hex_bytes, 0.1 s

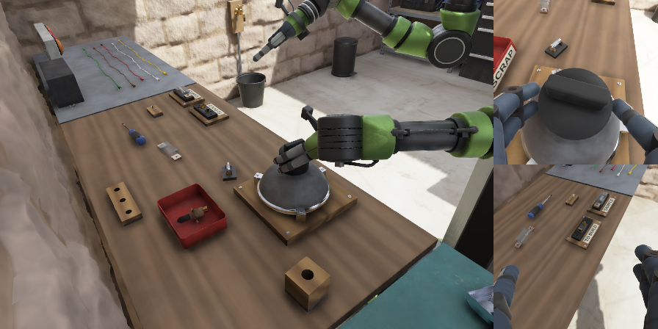R 40 306 1002, -70 65 30, 39 0 92, 126, tips 0 -75 146, 12 74 147, -12 74 147. L 88 450 634, -46 68 57, 78 1 63, 81, tips 0 49 145, 12 -49 147, -12 -49 147. Camera 589, -4 59 80, 100 7 0

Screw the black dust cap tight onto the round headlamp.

8008008008008008000008008008008008008008008008008018097FF8A77FC76555B80080080080080080080080C802
